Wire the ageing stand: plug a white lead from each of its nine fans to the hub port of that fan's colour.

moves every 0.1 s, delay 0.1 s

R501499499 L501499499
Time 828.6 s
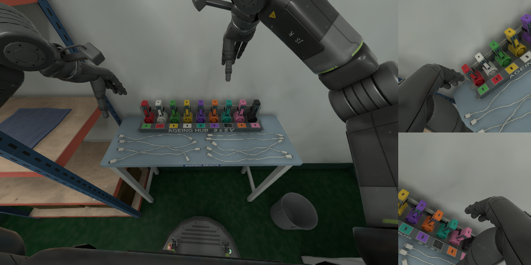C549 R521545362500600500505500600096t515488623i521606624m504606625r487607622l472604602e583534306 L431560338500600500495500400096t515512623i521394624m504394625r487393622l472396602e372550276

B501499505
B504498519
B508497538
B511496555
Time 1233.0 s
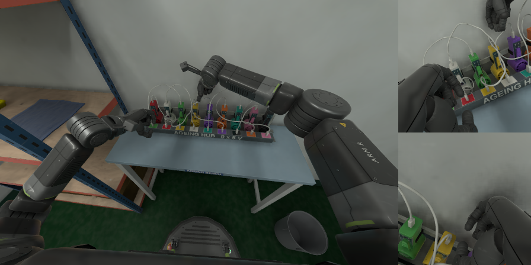C549 R498590390474597504511499599011t517528606i517566607m506544575r490540566l478539560e568549311 L453595342534591522489527404013t518473606i518433607m507457575r490460566l479461559e383597261

R503470467504500500500e522484495
R505476459505499500500e529487492
R506485451505498500500e532492490
R508491447505498500500e532497489
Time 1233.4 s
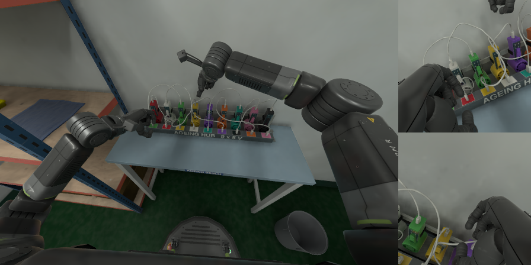C549 R498577378474596509511493599012t518528606i517567608m506544575r490540566l478539560e577542309 L453595342534591522489527404013t518473606i518433607m507457575r490460566l479461559e383597261

R511496445504497501500e533499487
R515500446502496501500e532502486
R521504450501495501500e534503483
R525508455500495501500e537506480
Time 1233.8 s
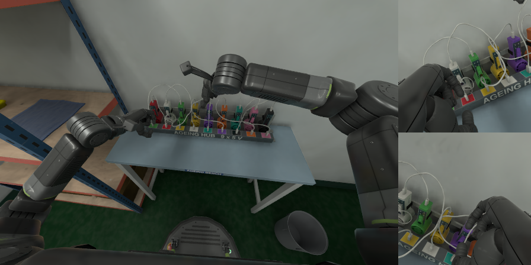C549 R502575358473595515508487599012t518528606i517567608m506544575r490540566l478539560e590542305 L453595342534591522489527404013t518473606i518433607m507457575r490460566l479461559e383597262

R532511462499495501500e541508475
R537514469499496501500e541511471
R541516475500497501500e542512466
R543516480502499501500e540512462
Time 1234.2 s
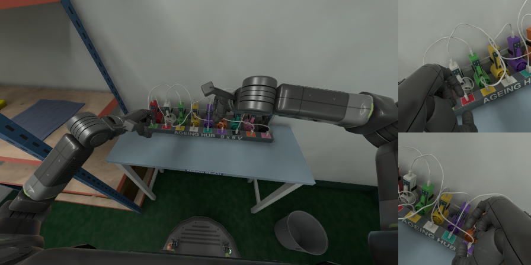C549 R514580342471595513502487599012t518528606i517567608m506544575r490540566l478539560e606545295 L453595342534591522489527404013t518473606i518433607m507457575r490460566l479461559e383597262

R544516482504501500500e538512459
R544517483507504500500e535513456
R545518482510507500500
R542516483511509500500
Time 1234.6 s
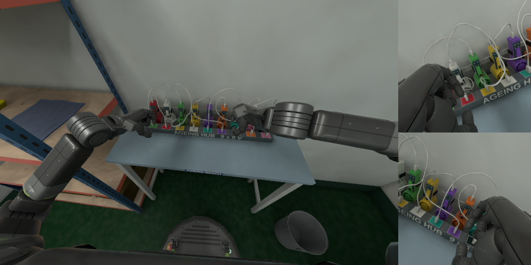C549 R531586335470594519503481598012t518528606i517567608m506544575r490540566l478539560e621550279 L452595342534591522489527404013t518473606i518433607m507457575r490460566l479461559e383597262

R527510488508506500500
R511504495503503500500
hold
hold
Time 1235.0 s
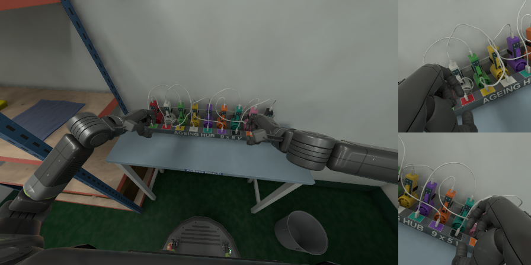C549 R543591331472590532511470595012t518528606i517567608m506544575r490540566l478539560e628554266 L452595342534591522489527404013t518473606i518433607m507457575r490460566l479461559e382597262

R499499501
hold
hold
R500499501
R499499501
